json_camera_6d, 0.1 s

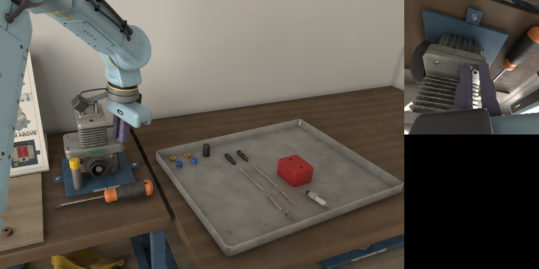R -186 -2 834, -17 87 46, 74 43 -53, 9. Base. Camera 507, 3 -88 -48
{"arm": {"position": [-0.186, -0.002, 0.834], "rotation": [0.655, -0.248, 0.714, 0.735, 0.426, -0.527], "gripper": 0.009}, "base": [0.000, 0.000, 0.000]}

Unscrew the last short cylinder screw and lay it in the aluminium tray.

{"arm": {"position": [-0.187, -0.002, 0.834], "rotation": [0.580, -0.281, 0.764, 0.795, 0.399, -0.457], "gripper": 0.000}, "base": [0.000, 0.000, 0.000]}
